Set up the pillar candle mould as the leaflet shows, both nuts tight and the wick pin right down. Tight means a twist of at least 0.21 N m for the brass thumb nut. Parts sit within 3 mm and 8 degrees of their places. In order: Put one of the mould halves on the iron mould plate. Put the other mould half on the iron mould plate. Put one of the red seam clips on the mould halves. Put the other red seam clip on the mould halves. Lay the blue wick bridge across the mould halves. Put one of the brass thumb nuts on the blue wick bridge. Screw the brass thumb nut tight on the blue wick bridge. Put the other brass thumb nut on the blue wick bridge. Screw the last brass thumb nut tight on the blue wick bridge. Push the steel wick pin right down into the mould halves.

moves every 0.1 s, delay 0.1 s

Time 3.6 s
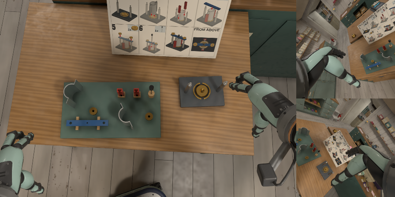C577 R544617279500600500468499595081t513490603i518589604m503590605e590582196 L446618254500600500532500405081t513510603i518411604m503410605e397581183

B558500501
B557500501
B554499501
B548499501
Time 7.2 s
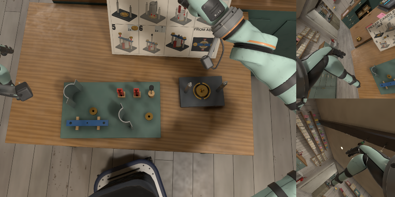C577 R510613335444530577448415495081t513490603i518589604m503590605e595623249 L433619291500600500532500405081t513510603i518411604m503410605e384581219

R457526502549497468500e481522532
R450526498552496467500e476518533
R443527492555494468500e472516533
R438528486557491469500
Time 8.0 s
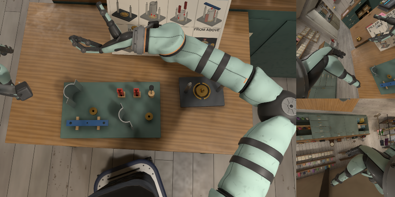C577 R462636325421461548438554443081t513490603i518589604m503590605e573635273 L433619291500600500532500405081t513510603i518411604m503410605e384581219

R445541462563474476500
R453543464562472477500
R462544468560470478500
R471544473558468479500e455483510
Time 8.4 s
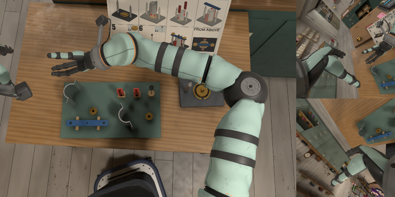C577 R438656307405481477479598506081t513490603i518589604m503590605e553632283 L433619291500600500532500405081t513510603i518411604m503410605e384580219

R478542480555467480500e458484506
R485537489552467480500e460484503
R490531497549468481500e463483500
R493525503545470481500e463484498
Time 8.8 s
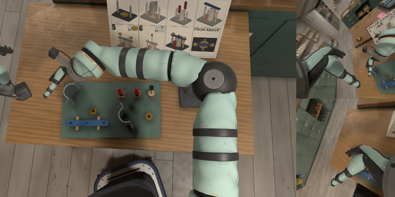C577 R430677299432544442484569571081t513489603i518589604m503590605e535625286 L433619291500600500532500405081t513510603i518411604m503410605e384580219

R496519507542472482500e467485497
R497513511538474483500e472486495
R498506513534476484500e472485494
R498503513529480486500e478489494
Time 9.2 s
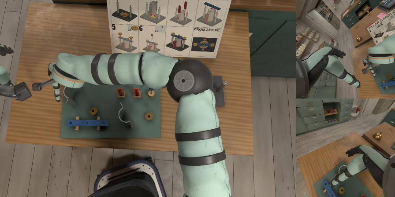C577 R429686304473589463461525589081t513489603i518589604m503590605e521618285 L433619291500600500532500405081t513510603i518411604m503410605e384581218

R498499512524483488500e481493495
R498497511520486489500e485494495
R499496508516490492500
R499497504510493495500
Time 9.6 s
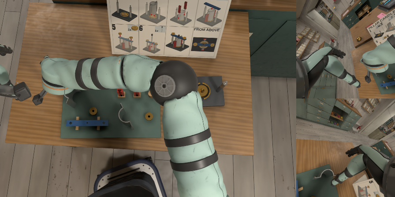C577 R429687311496600493441504581081t513489603i518589604m503590605e513613282 L433619291500600500532500405081t513510603i518411604m503410605e384580218

R500497502505496497500
R500498500502499499500
hold
hold
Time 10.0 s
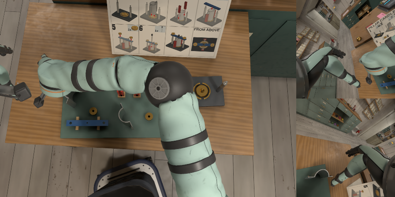C577 R429686312500600500438500578081t513489603i518589604m503590605e511612281 L433619291500600500532500405081t513510603i518411604m503410605e384580219

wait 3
R502497498
hold
hold
R501500499
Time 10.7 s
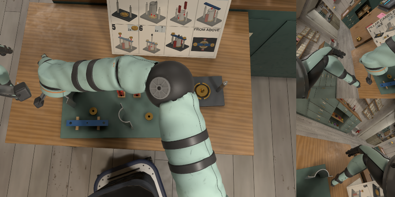C577 R429686312500600500438500578081t513489603i518589604m503590605e511611281 L433619291500600500532500405081t513510603i518411604m503410605e384580219

R501505498t500506501i500494501m500494500
R501511498t500511501i500489501m500488500
R501523498t500511501i500488501m500488500
R502533498501500500500t500512500i500489500m500488500
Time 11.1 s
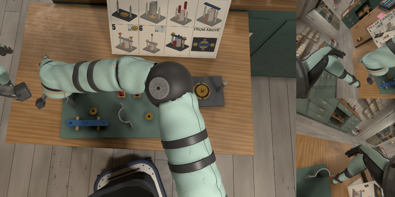C577 R429689312500600500438500578075t513495604i518582605m503584605e511613282 L433619291500600500532500405081t513510603i518411604m503410605e384580219

R502537499t500511500i500489500m500488500
R501537499t500512500i500490500m500488500
R501528498t500512500i500489500m500488500
R501516498t500511500i500488500m500488500
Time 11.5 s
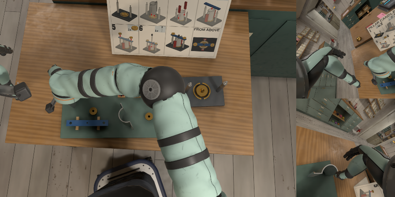C577 R430705312500600500438500578047t513509605i518568606m504568605e508624283 L433619291500600500532500405081t513510603i518411604m503410605e384580219

R501506499t500510500i500494500m500495500
Rt500503500i500494500m500495500
Rt500504500m500496500
Rt500503499i500496499m500498499
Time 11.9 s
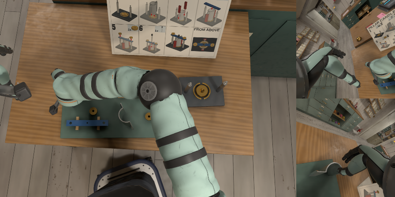C577 R430710312500600500438500578025t513520605i518558606m504558605e507627283 L433619291500600500532500405081t513510603i518411604m503410605e384580218

Rt501513497i500491498m500496499
Rt500502500i500498500m500499500
R500500499t500506499i500496499m500497500
R500506498t499495501i500504500m500501500
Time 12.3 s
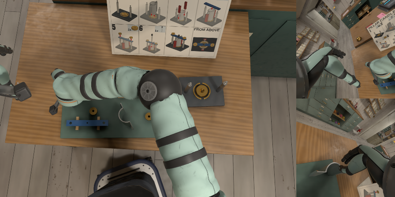C577 R430710312500600500438500578013t513527604i518551605m504554605e507627283 L433619291500600500532500405081t513510603i518411604m503410605e384580219

R501513498i500504501
R501514499i500504501
R501511499
R501508499
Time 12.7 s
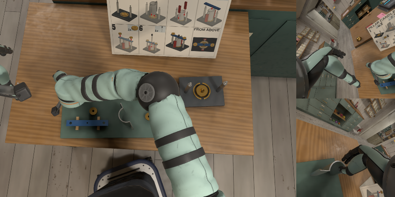C577 R430715312500600500438500578018t512524604i518555605m504555605e506631283 L433619291500600500532500405081t513510603i518411604m503410605e384580219

R501505499
hold
hold
Rt500502500i500497500m500498500
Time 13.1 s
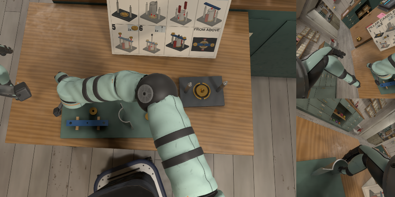C577 R430718312500600500438500578019t512523604i518555605m504555605e506633283 L433619291500600500532500405081t513510603i518411604m503410605e384580219

Rt500505500i500495500m500496500
Ri500495500
Rt500504500i500495500m500496500
Rt500504500i500495500m500496500
Rt500504500i500494500m500496500
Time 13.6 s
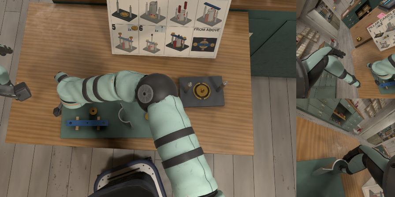C577 R430718312500600500438500578009t512528604i518549606m504550605e506633283 L433619291500600500532500405081t513510603i518411604m503410605e384580219

Rt500504500i500494500m500496500
Rt500504500m500496500
Rt500504500i500498499m500496500
Rt500499500m500496500
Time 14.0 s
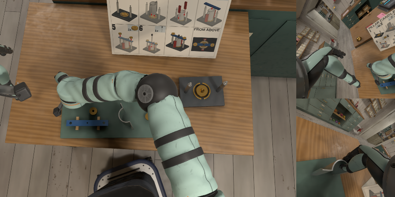C577 R430718312500600500438500578001t513532605i518545606m504545605e506633283 L433619291500600500532500405081t513510603i518411604m503410605e384580219

Rt501505498i499494498m500500499
Rt501511496i499492497m500500499
Rt502516494i499491496m500499498
Rm500498499
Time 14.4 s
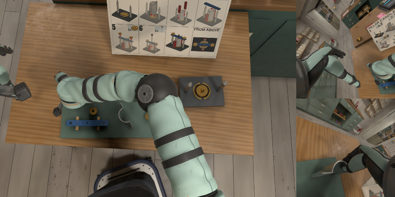C577 R430718312500600500438500578000t512532605i517542605m504544604e506633283 L433619291500600500532500405081t513510603i518411604m503410605e384580219

R502493499500501500500m500497499
R505485499500503500500
R514473498500508500500i500494498
R526462498499516500500
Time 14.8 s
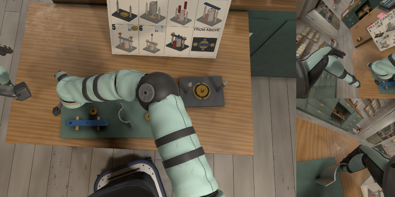C577 R431715312500600500439500579000t511532604i517540605m503544604e507630283 L433619291500600500532500405081t513510603i518411604m503410605e384580219

R541450498499525500500
R554443498498532500500
R562447498498538500500
R567456498498541499500
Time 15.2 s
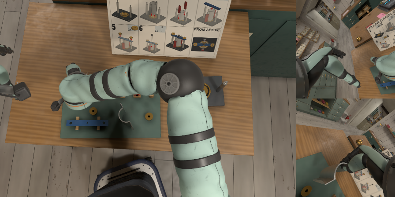C577 R451692311498600499477500597000t511532604i518541605m503544605e523607282 L433619291500600500532500405081t513510603i518411604m503410605e384580218

R568468498498542499500
R568480498498542500500
R568490498498543500500
R568496497498543500500t504515494m500496498
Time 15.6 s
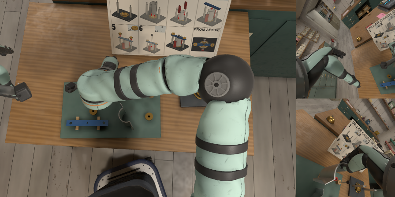C577 R477681311496600499532503595000t511532604i518541605m503544605e535598279 L433619291500600500532500405081t513510603i518411604m503410605e384581219

R568498497498543500500
R568499497499542500500
R568499497500542500500
R568499497500543500500
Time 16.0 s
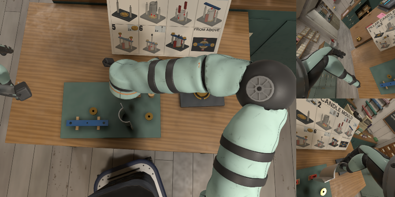C577 R506680310493600500582506557000t512533604i518541605m503544604e550597275 L433619291500600500532500405081t513510603i518411604m503410605e384581219

R568500497500543501500
R567503497500542501500
R564512497500540500500
R558522497500537500500
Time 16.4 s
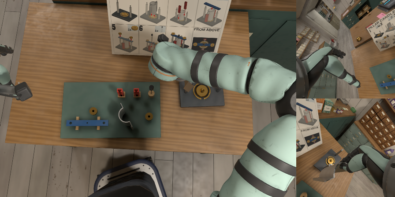C577 R536681309492600505600509496000t512533604i518541605m503544604e567600269 L433619291500600500532500405081t513510603i518411604m503410605e384581219

R546536497500529500500
R533545498501521499500
R519544498501513499500
R508538498
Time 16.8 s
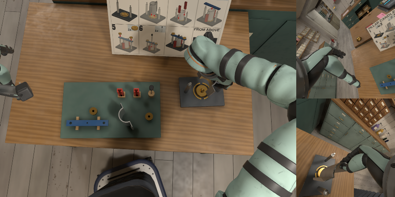C577 R558700309495600508587509451000t512533604i518542605m503544604e575613269 L433619291500600500532500405081t513510603i518411604m503410605e384581219

R502527498501501500500
R500515498
R499505497
R499500498
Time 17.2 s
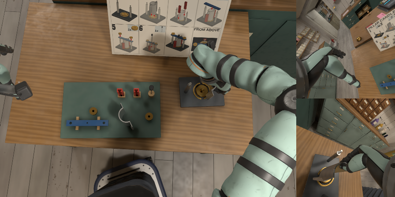C577 R559710309495599509585509449000t512533604i518542605m503544604e574618271 L433619291500600500532500405081t513510603i518411604m503410605e384581218

hold
hold
hold
Rt504514495m501495498
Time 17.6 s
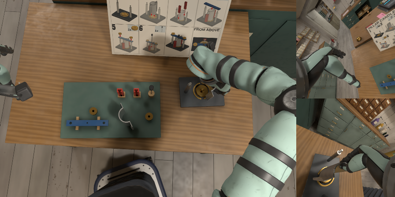C577 R559711309495599509585509449000t512533604i518542605m503544604e574618271 L433619291500600500532500405081t513510603i518411604m503410605e384581219

R498497499
hold
hold
hold
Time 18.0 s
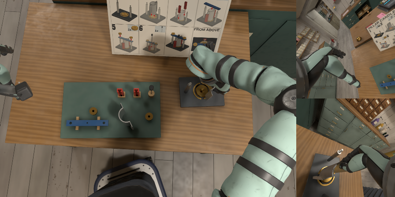C577 R559711309495599509585509449000t513532604i518541605m504543604e573618271 L433619291500600500532500405081t513510603i518411604m503410605e384581219

R499498498500504501500
R498500497498510501500
R499502497497514502500
R499503496498515502500
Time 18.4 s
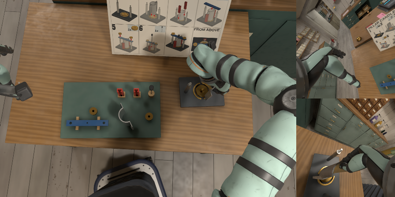C577 R559711308495600508581509443000t513532604i518541605m504543604e573619272 L433619291500600500532500405081t513510603i518411604m503410605e384581219

R499503497499511502500
R499503498
R500502498500501500500
R499502498
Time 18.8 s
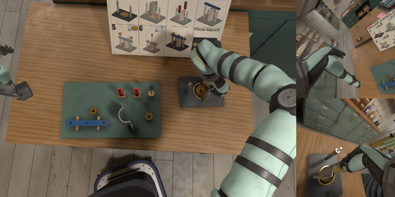C577 R559713308493600507571509430000t513532604i518541605m504543604e573621272 L433619291500600500532500405081t513510603i518411604m503410605e384581219

R499503498
R499503499
R499503500
hold
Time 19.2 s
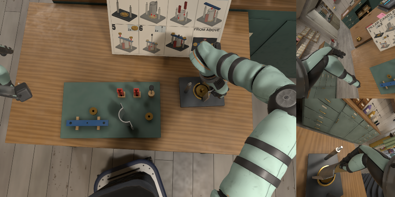C577 R559715307494600507571509430000t512533604i518542605m504543604e572622273 L433619291500600500532500405081t513510603i518411604m503410605e384581219

hold
R499498501
R499495501
R499494501
